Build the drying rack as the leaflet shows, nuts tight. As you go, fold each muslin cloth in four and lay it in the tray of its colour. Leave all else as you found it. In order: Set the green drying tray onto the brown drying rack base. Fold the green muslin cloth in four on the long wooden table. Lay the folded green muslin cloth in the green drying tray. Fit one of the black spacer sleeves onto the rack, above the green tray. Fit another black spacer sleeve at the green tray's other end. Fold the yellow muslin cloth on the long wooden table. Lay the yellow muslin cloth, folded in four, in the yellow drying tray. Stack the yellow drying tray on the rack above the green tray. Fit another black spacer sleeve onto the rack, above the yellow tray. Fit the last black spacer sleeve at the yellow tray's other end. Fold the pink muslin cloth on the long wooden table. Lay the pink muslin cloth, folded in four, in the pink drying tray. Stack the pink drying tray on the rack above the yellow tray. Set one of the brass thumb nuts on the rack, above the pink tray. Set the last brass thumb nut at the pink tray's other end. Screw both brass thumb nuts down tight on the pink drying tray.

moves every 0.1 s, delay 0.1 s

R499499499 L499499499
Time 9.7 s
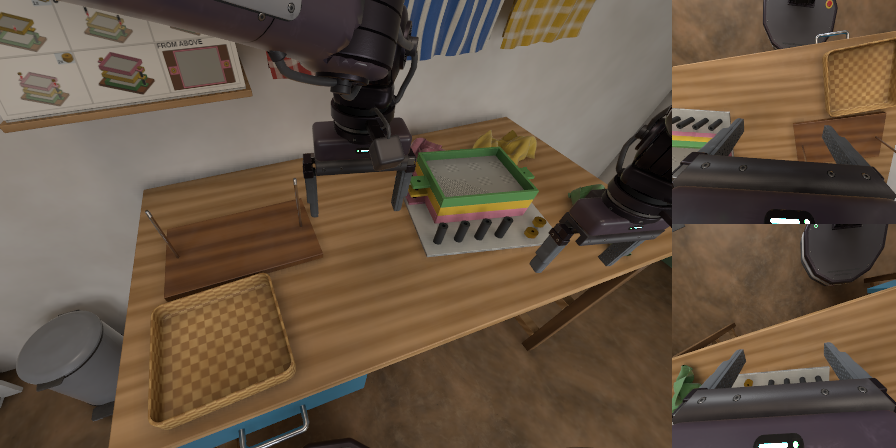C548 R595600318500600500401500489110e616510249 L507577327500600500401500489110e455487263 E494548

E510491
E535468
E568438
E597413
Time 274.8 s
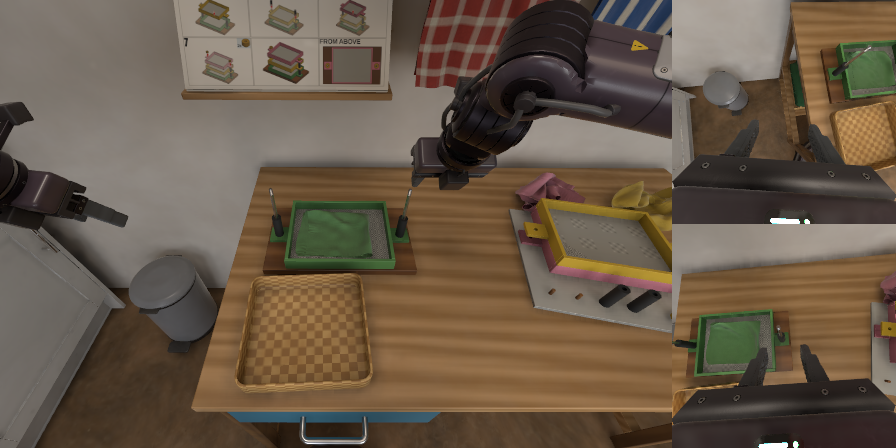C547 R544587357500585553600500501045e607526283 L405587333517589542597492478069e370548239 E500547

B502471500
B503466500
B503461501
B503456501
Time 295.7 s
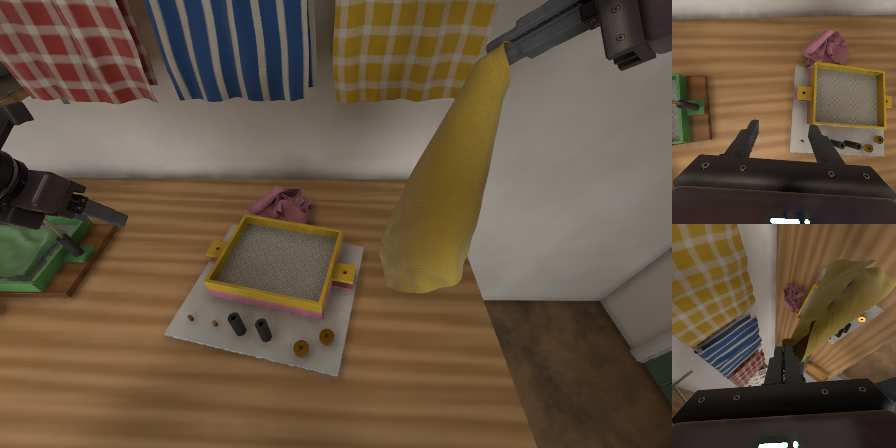C547 R540526331443567547514565425002e623524257 L405587333517589542597492478069e369548239 E500547

R497497498501500500500 L510502497495494494500
R496497498 L513502496493492492500e502491506
R495496498 L516502496493491490500e502490505
R494496497501500500500 L516502496493491490494
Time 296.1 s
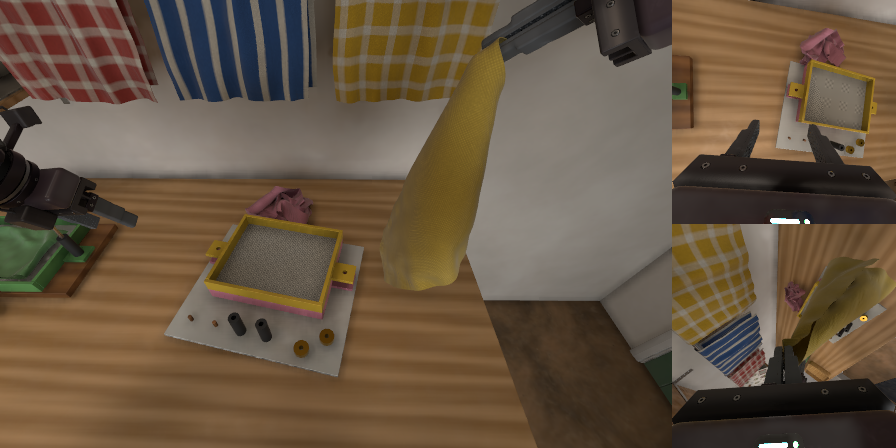C547 R538525331443567548514565425002e622524258 L410588332523590536597480489066e370546241 E500547

R494496497 L517503495492490489500
R494495497 L517503495491490489500
R494495498501500500500 L517503495492490489500
R494496498 L517502496492490489495
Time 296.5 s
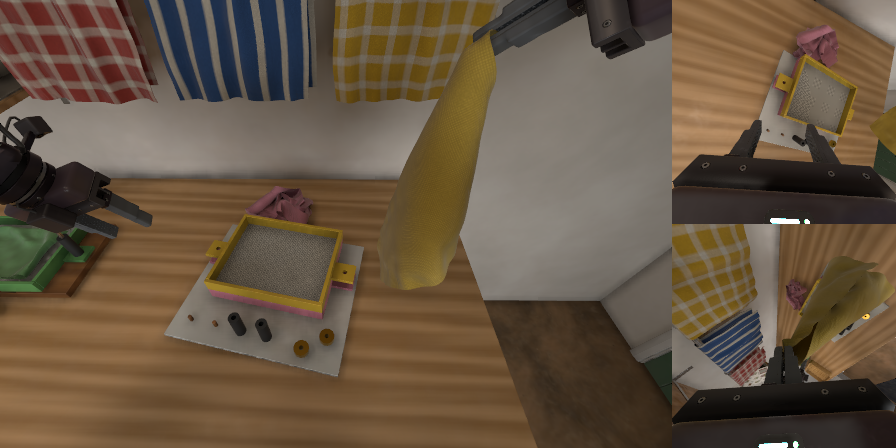C547 R535523330443566548514566426002e621522259 L417590331532590529593464508061e370544243 E500547

R494496497 L517502495492490489500
R494495497501500501500 L518502496492490490500
R494496498 L518502496492490490500
R495496498501500500500 L517502496492490489495
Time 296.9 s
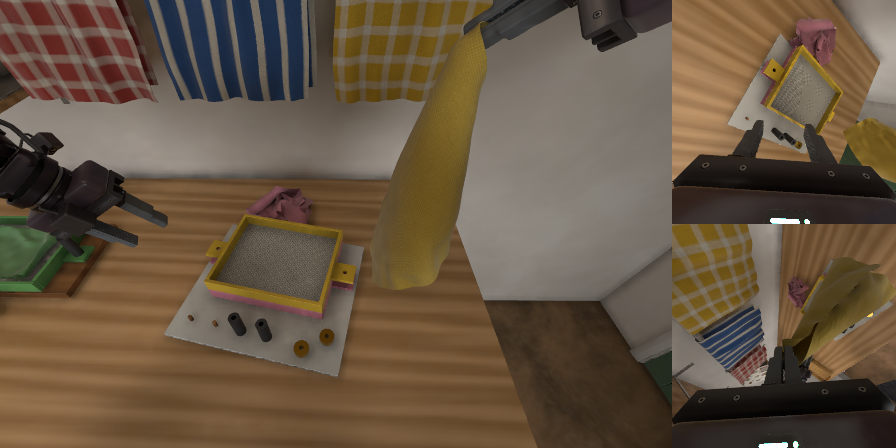C547 R532521330443566549514567427002e620521260 L425591329543587524583452527056e370544244 E500547

R494496498 L517502496492490489500
R494495497501500500500 L517502496492491489497
R494495497 L517502496492491489500
R494496498 L517502496492490489500
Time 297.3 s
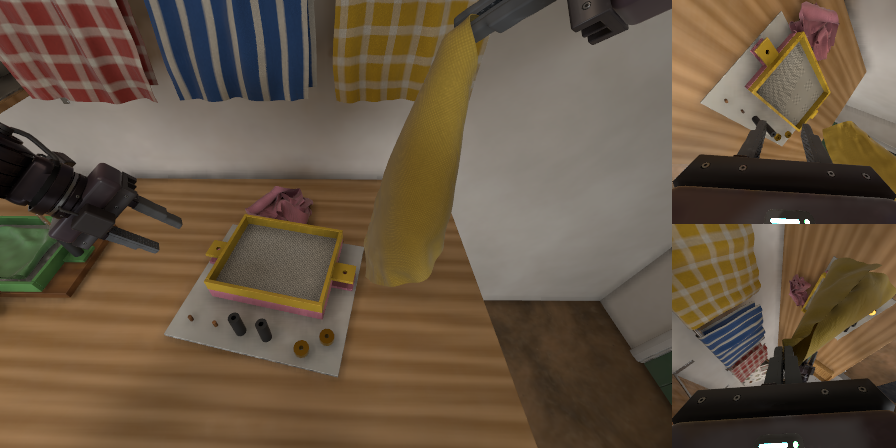C547 R529520329443565550514567428002e619519261 L431592328552583521571444543048e370545244 E500547

R495496498501500500500 L516501496493490490500
R495496498 L514501497494492491497
R496497497 L512500497495494493500
R498498498 L508500498496495495500
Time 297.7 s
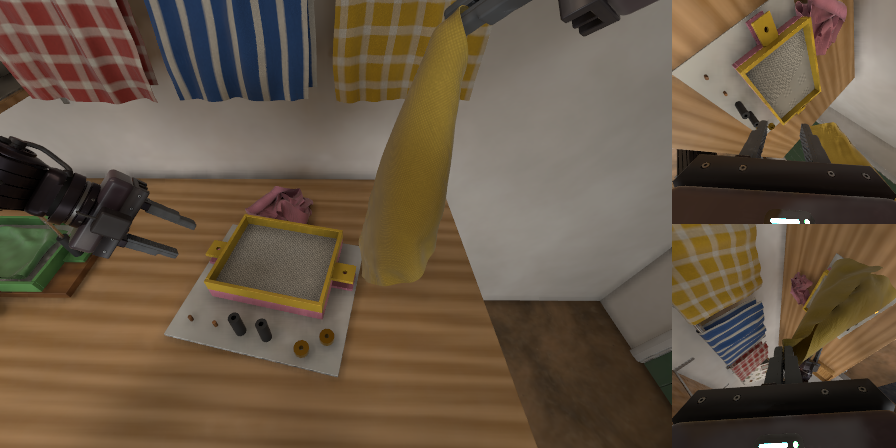C547 R526518329443565550514568428002e617517262 L438593327562576520554440560045e370547242 E500547

L504499499
L502499499
L501499499500500500500
hold
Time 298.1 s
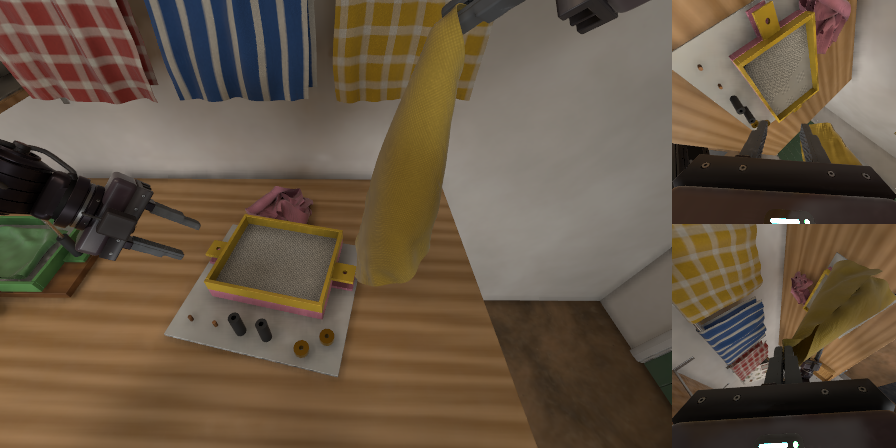C547 R526518329443565550514568428002e617517262 L440593327564574520550440563045e370548242 E500547

hold
hold
R500500499
hold
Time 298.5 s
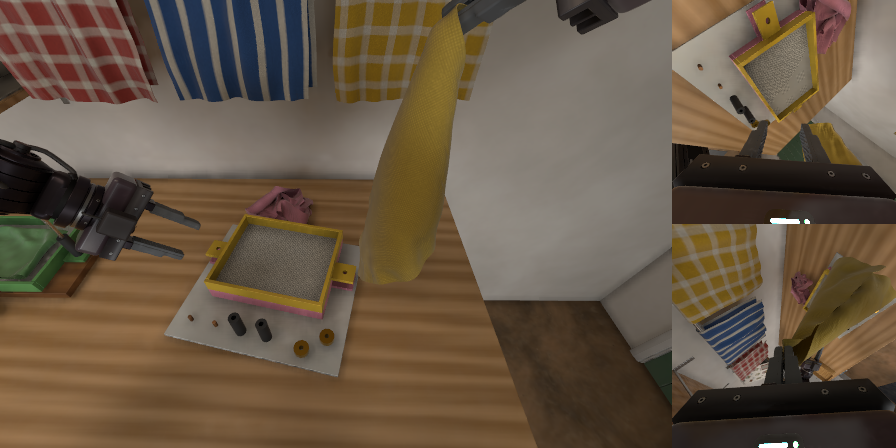C547 R526518329443565550514568428002e617517262 L440593327564574520549440563045e370548242 E500547

hold
hold
hold
hold
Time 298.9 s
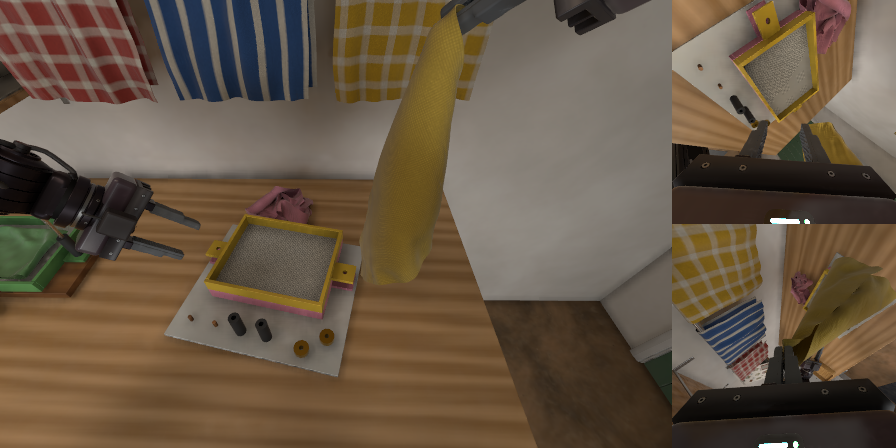C547 R526518329443565550514568428002e617517262 L440593327564574520549440563045e370548242 E500547

B500501500
B498505500
B496512500
B494519500
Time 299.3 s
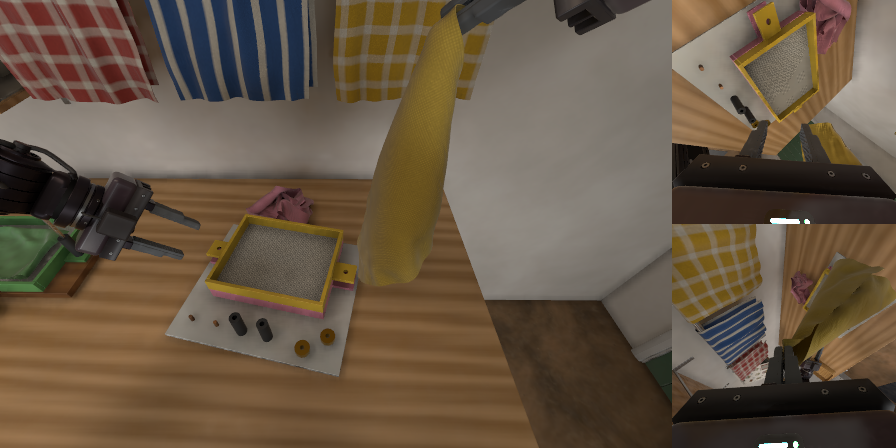C547 R526518329443565550514568428002e616517262 L440593327564574520550440563045e369548241 E500547

B493525500
B491531500
B489537500
B487543500
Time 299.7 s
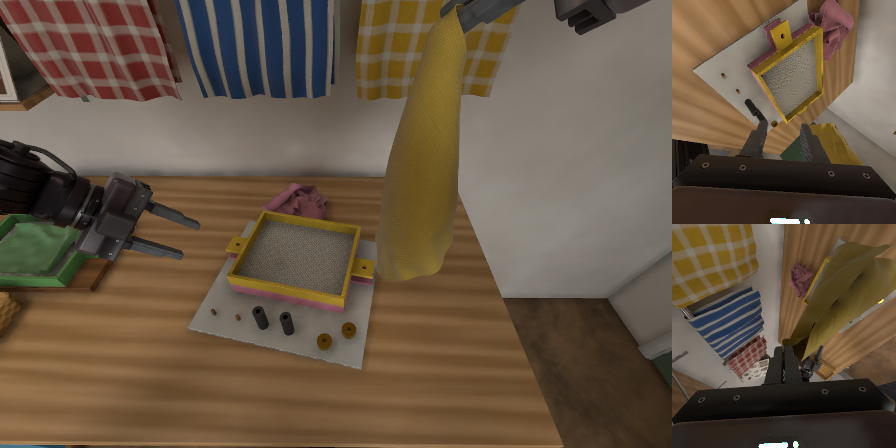C547 R526518329443565550514568428002e618517262 L440593327564574520550440563045e371548242 E500547

B485548500
B484552499
B483555499
B482558500
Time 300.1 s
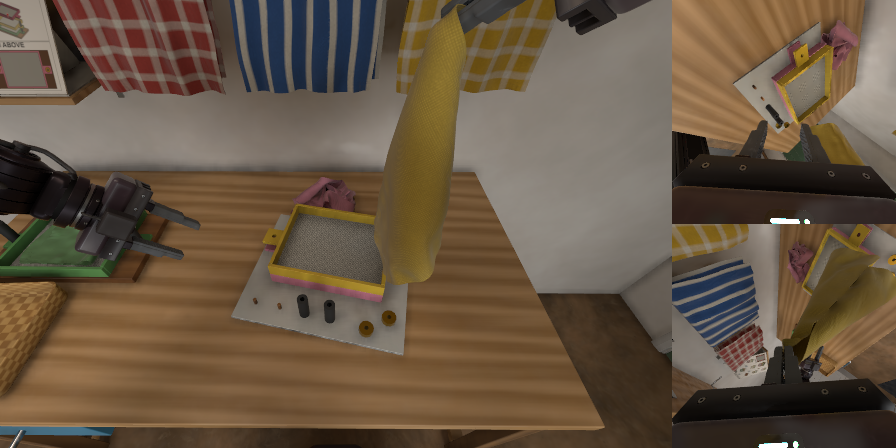C547 R526518329443565550514568428002e620517263 L440593327564574520550440563045e372548242 E500547

B481561500
B481563500
B481564500
B480565500
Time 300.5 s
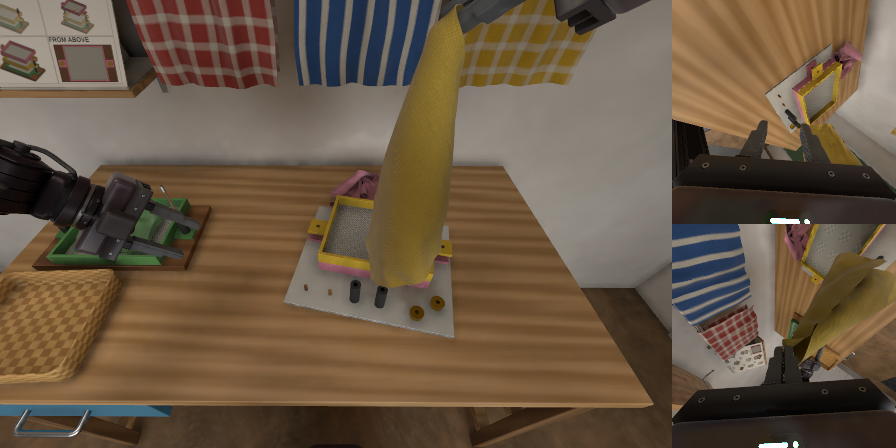C547 R526518329443565550514568428002e620517263 L440593327564574520550440563045e373548243 E500547

B480564500
B481563500
B481561500
B482559499
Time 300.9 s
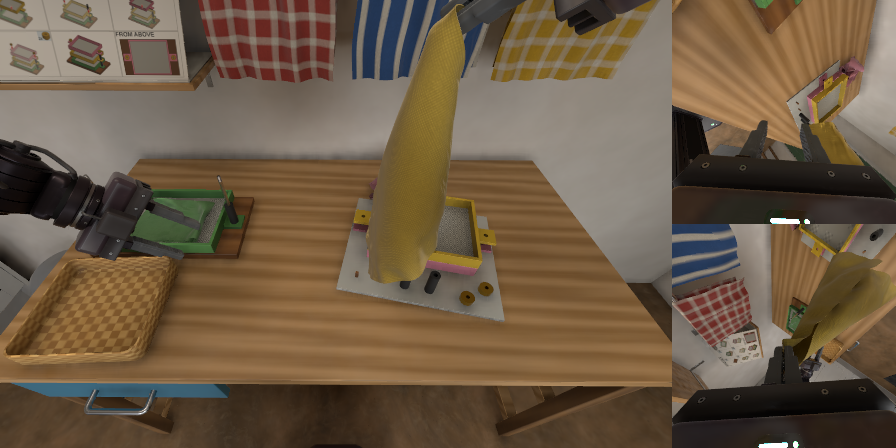C547 R526518329443565550514568428002e621517263 L440593327564574520549440563045e373548243 E500547

B483556499
B484552500
B485548500
B487543500
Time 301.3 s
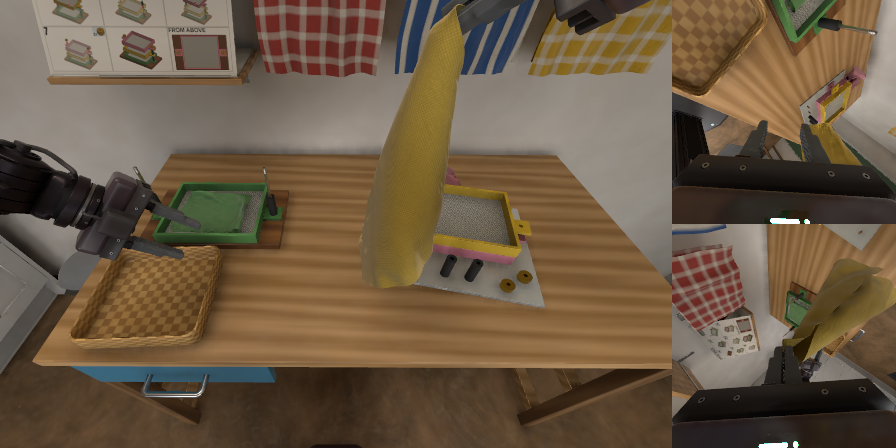C547 R526518329443565550514568428002e617517262 L440594327564574520549440563045e370548242 E500547

R503500499 B489538500
B490532500
B492525500
B494519500
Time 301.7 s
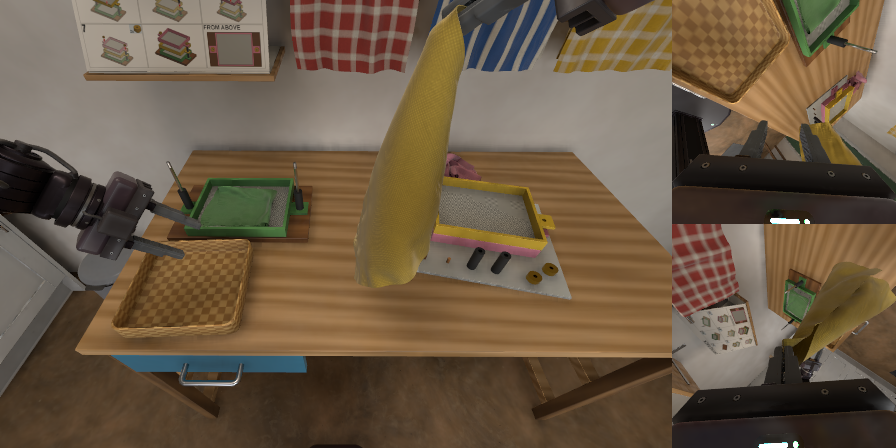C547 R526518329443565550514568428002e618517262 L440594327564574520549440563045e371548242 E500547

B496513500
B498506500
hold
hold
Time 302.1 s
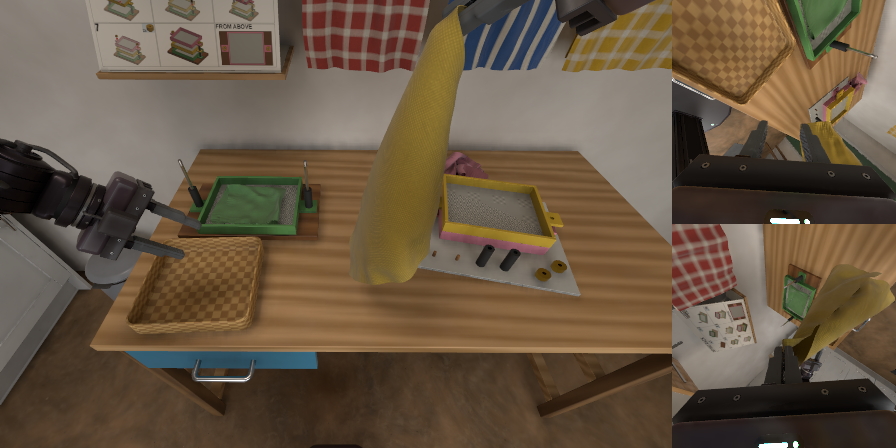C547 R526518329443565550514568428002e618517262 L440594327564574520549440563045e371548242 E500547

hold
hold
hold
hold
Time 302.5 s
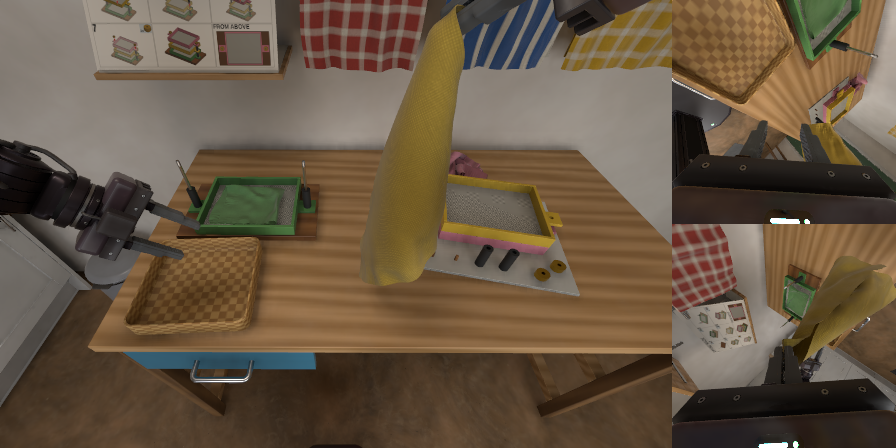C547 R526518329443565550514568428002e617517262 L440593327564574520549440563045e370548242 E500547

hold
hold
hold
hold
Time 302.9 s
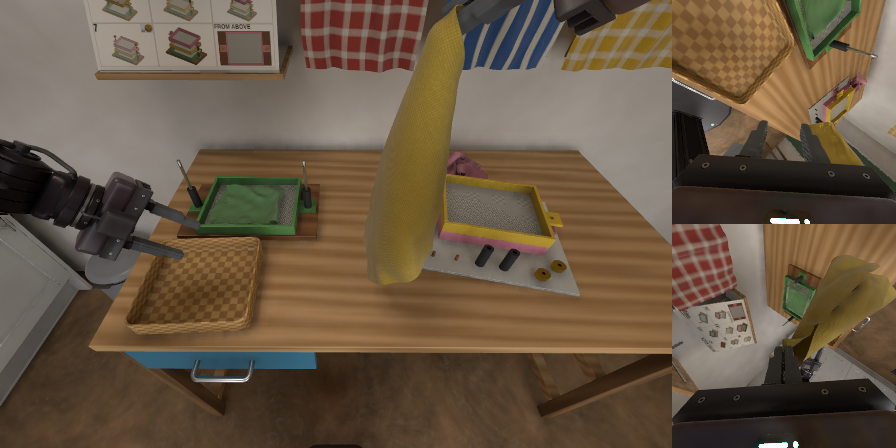C547 R526518329443565550514568428002e617517262 L440593327564574520549440563045e370548242 E500547

hold
hold
hold
hold
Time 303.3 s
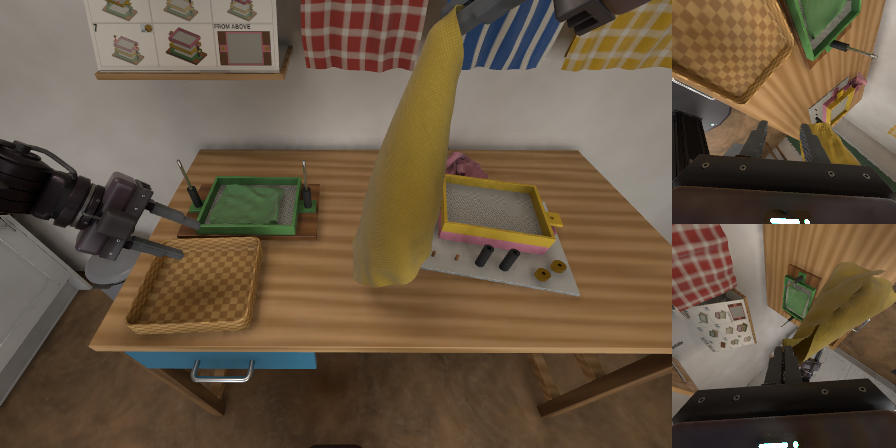C547 R526518329443565550514568428002e617517262 L440593327564574520549440563045e370548242 E500547

hold
hold
hold
hold
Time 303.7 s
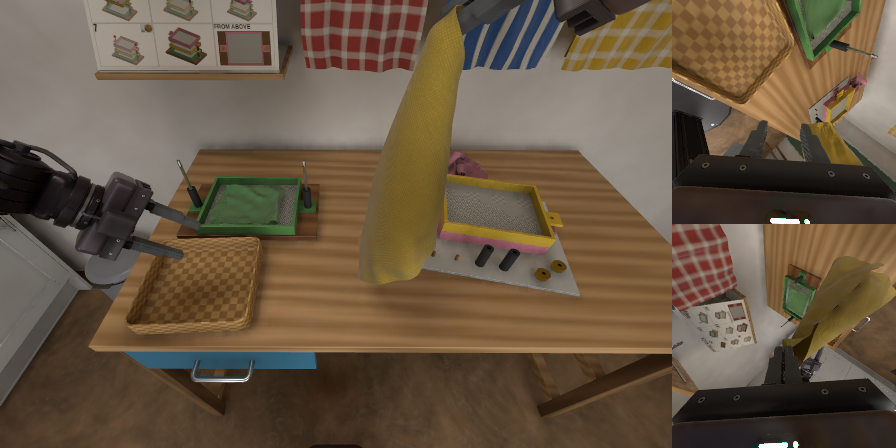C547 R526518329443565550514568428002e617517262 L440593327564574520549440563045e370548242 E500547

hold
hold
hold
hold
